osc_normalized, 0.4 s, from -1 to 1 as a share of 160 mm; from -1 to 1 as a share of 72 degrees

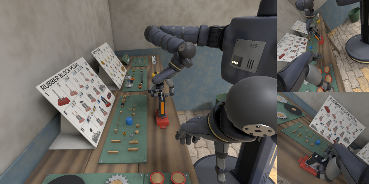R 440 -99 112, 3 4 -100, 95 -32 2, 17, tips 17 24 107, 17 69 108, 6 44 72, -10 40 64, -22 41 57. L 496 265 140, 1 0 -100, 11 99 0, 96, tips 15 12 123, 21 -106 124, 4 -106 125, -13 -107 122, -28 -104 102. Base. Camera 708 494 447, -24 -87 -42, -95 30 -7

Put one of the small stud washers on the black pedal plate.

[0.001, 0.001, 0.066, 0.000, 0.000, 0.000, 0.67, 0.000, 0.019, -0.004, 0.000, -0.016, 0.000, 0.000, -0.001, 0.007, 0.000, 0.001, 0.011, 0.000, -0.006, 0.005, 0.000, 0.000, 0.000, 0.000, 0.000, 0.000, -1.00, 0.000, 0.000, 0.000, 0.000, 0.000, 0.000, 0.000, 0.000, 0.000, 0.000, 0.000, 0.000, 0.000, 0.000, 0.000, 0.000, 0.000, 0.000]
